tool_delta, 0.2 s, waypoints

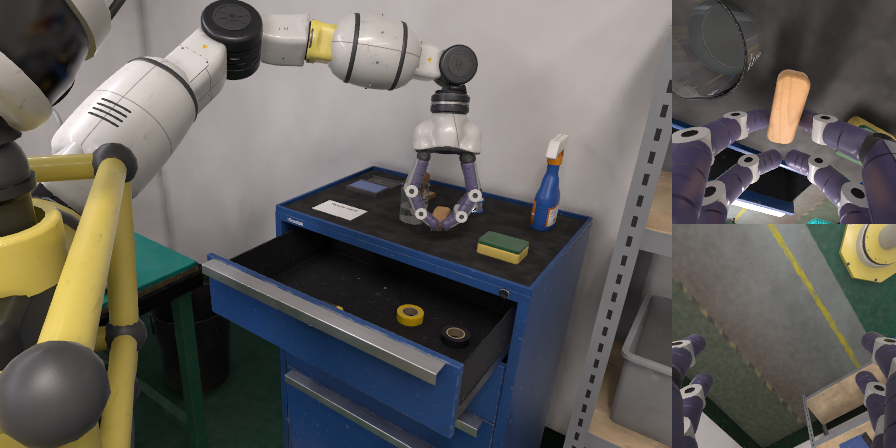R 296 240 -209, 0 100 0, -30 0 95, 202, tips 29 -117 235, 29 116 235, -29 116 235, -29 -116 235. L 243 462 1082, -4 97 -24, 99 0 -16, 32, tips 30 28 234, 29 -29 234, -29 -15 229, -29 15 229. Camera 688, 1 40 92, 100 -1 0

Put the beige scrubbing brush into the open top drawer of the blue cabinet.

R500500500 L477480485500500502485t500490497i500515495m500500500r500500500
